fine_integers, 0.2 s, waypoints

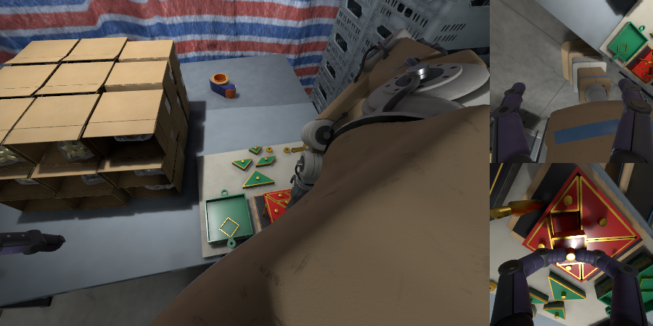R 111 -365 99, 1 0 -100, -1 100 0, 7, tips 0 -13 129, 0 11 130. L 253 127 503, 0 0 -100, 0 -100 0, 126, tips 0 75 146, 0 -74 147. Base. Head -48 56. Camera 62 -55 730, 37 -42 -83, -74 -67 0
11095,-36526,9924,-229,31335,-64,745,0,-1314,12913,0,1091,13004,25296,12746,50302,-31416,-7,24,12610,0,7456,14602,0,-7400,14658,0,0,0,-8389,9769

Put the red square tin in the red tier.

9201,-37577,8586,-216,31340,-11,0,0,-767,12622,0,221,12472,25310,12754,50274,-31420,-5,21,12610,0,7456,14602,0,-7400,14658,-4,-1,-1,-8382,9768
